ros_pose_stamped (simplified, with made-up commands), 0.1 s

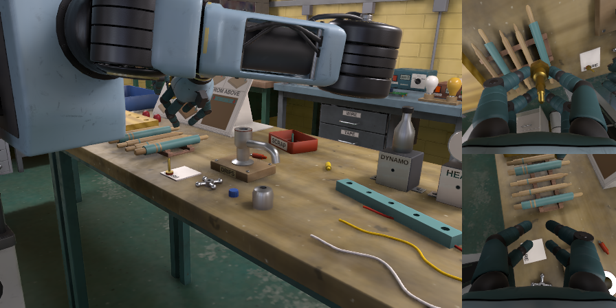R 349 61 991, 16 65 -74, 97 -22 1, 19, tips 18 -18 131, 19 18 131, -19 19 131, -19 -18 131. L 402 204 1027, 0 0 -100, -36 -93 0, 21, tips 19 19 131, 19 -18 130, -19 -6 127, -19 6 127. Base. Camera -170 -652 1174, 65 69 -30, 73 -68 1
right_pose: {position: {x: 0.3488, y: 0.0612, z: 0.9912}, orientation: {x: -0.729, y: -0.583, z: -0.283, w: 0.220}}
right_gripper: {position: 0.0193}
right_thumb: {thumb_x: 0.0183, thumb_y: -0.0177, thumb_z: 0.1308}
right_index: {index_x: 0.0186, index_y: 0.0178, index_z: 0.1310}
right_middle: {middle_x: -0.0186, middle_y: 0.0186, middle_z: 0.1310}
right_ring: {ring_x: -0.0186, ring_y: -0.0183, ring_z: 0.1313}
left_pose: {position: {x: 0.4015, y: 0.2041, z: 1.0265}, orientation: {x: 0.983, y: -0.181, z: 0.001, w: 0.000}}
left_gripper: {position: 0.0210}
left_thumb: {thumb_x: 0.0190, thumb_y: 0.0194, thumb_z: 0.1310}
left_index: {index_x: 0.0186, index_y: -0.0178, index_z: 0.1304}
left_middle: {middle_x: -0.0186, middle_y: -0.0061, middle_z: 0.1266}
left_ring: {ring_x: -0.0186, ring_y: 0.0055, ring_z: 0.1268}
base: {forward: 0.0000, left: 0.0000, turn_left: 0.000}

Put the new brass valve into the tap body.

right_pose: {position: {x: 0.3047, y: 0.0664, z: 0.9595}, orientation: {x: -0.697, y: -0.622, z: -0.266, w: 0.238}}
right_gripper: {position: 0.0195}
right_thumb: {thumb_x: 0.0183, thumb_y: -0.0179, thumb_z: 0.1309}
right_index: {index_x: 0.0186, index_y: 0.0181, index_z: 0.1311}
right_middle: {middle_x: -0.0186, middle_y: 0.0185, middle_z: 0.1310}
right_ring: {ring_x: -0.0186, ring_y: -0.0182, ring_z: 0.1313}
left_pose: {position: {x: 0.4015, y: 0.2041, z: 1.0267}, orientation: {x: 0.983, y: -0.181, z: 0.002, w: 0.000}}
left_gripper: {position: 0.0061}
left_thumb: {thumb_x: 0.0190, thumb_y: 0.0044, thumb_z: 0.1260}
left_index: {index_x: 0.0196, index_y: 0.0052, index_z: 0.1204}
left_middle: {middle_x: -0.0186, middle_y: 0.0020, middle_z: 0.1227}
left_ring: {ring_x: -0.0186, ring_y: -0.0033, ring_z: 0.1220}
